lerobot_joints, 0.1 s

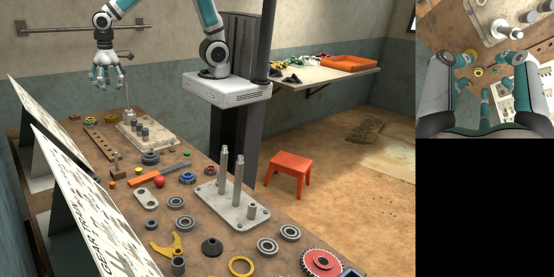R joints 19 12 115 0 53 -27, 494 -144 191, 0 0 -100, 99 15 0, 72, tips 0 -44 146, 42 -14 147, 26 35 146, -26 36 146, -42 -14 146. Torso joints 652. Base. Camera 867 1093 572, -52 -72 -45, -82 57 4
{"j1.pos": 18.5, "j2.pos": 11.9, "j3.pos": 115.1, "j4.pos": 0.3, "j5.pos": 53.0, "j6.pos": -27.2, "grip.pos": 46, "thumb_x.pos": 0.0, "thumb_y.pos": -43.7, "thumb_z.pos": 146.5, "index_x.pos": 41.8, "index_y.pos": -13.8, "index_z.pos": 146.7, "middle_x.pos": 26.1, "middle_y.pos": 35.5, "middle_z.pos": 146.3, "ring_x.pos": -26.1, "ring_y.pos": 35.8, "ring_z.pos": 146.4, "little_x.pos": -41.9, "little_y.pos": -13.7, "little_z.pos": 146.4, "t1.pos": 651.6, "forward.pos": 0.0, "left.pos": 0.0, "turn_left.pos": 0.0}

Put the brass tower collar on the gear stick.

{"j1.pos": 20.3, "j2.pos": 15.5, "j3.pos": 114.4, "j4.pos": 0.2, "j5.pos": 50.2, "j6.pos": -38.4, "grip.pos": 46, "thumb_x.pos": 0.0, "thumb_y.pos": -43.8, "thumb_z.pos": 146.4, "index_x.pos": 41.7, "index_y.pos": -14.0, "index_z.pos": 146.6, "middle_x.pos": 26.2, "middle_y.pos": 35.5, "middle_z.pos": 146.2, "ring_x.pos": -26.2, "ring_y.pos": 35.9, "ring_z.pos": 146.3, "little_x.pos": -42.0, "little_y.pos": -13.8, "little_z.pos": 146.3, "t1.pos": 651.6, "forward.pos": 0.0, "left.pos": -0.1, "turn_left.pos": 0.0}
